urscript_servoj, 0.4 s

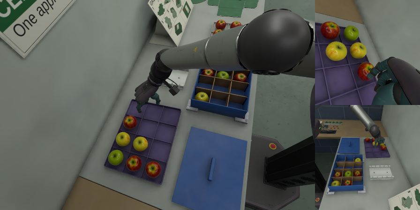R joints -19 71 -36 73 -84 -51 74, 685 77 120, 1 1 -100, 70 71 1, 46, tips 15 5 125, 15 88 126, 6 44 74, -10 40 65, -22 40 58. Torso joints 869. Base. Camera 451 376 770, 27 -42 -87, -94 -33 -13
servoj([-0.3339, 1.2365, -0.6324, 1.2738, -1.4742, -0.8817, 1.2946])
rq_move(132)
set_thumb([0.015, 0.005, 0.125])
set_index([0.015, 0.088, 0.126])
set_middle([0.006, 0.044, 0.074])
set_ring([-0.010, 0.040, 0.065])
set_little([-0.022, 0.040, 0.058])
set_torso([0.869])
set_base([0.000, 0.000, 0.0000])

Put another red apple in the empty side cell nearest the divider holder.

servoj([-0.3100, 1.4717, -0.6767, 0.7678, -1.5957, -0.8421, 1.6881])
rq_move(131)
set_index([0.015, 0.089, 0.126])
set_ring([-0.010, 0.040, 0.066])
set_little([-0.021, 0.039, 0.060])
